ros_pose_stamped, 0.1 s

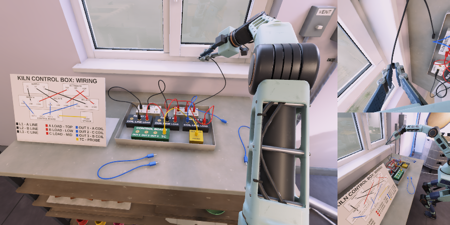R 811 37 291, 61 51 -60, -71 1 -71, 11. Base. Camera 5 142 588, 77 6 -63, 8 -100 0
pose: {position: {x: 0.8108, y: 0.0370, z: 0.2909}, orientation: {x: -0.699, y: 0.560, z: -0.086, w: 0.437}}
gripper: {position: 0.0108}
base: {forward: 0.0000, left: 0.0000, turn_left: 0.000}

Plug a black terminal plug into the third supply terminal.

pose: {position: {x: 0.8143, y: 0.0339, z: 0.3308}, orientation: {x: -0.748, y: 0.474, z: -0.175, w: 0.429}}
gripper: {position: 0.0000}
base: {forward: 0.0000, left: 0.0002, turn_left: 0.000}
